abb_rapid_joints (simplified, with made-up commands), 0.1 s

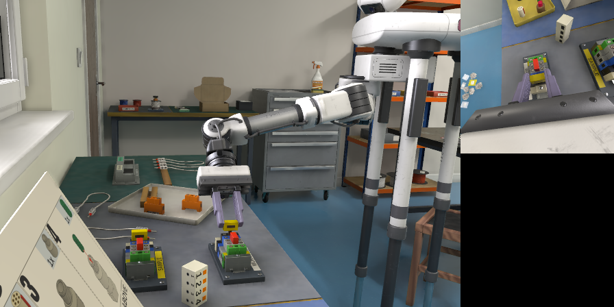R joints -79 99 109 67 124 81 -101, 623 635 83, -21 73 -65, 96 28 0, 29. Torso joints 579. Base. Camera 586 1443 396, 5 -98 -21, -100 -6 3
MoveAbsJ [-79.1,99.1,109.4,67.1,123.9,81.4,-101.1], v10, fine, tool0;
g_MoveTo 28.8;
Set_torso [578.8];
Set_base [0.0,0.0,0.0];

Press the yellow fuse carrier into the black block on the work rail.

MoveAbsJ [-79.0,98.4,109.8,66.9,124.4,80.9,-101.6], v60, fine, tool0;
g_MoveTo 16.0;
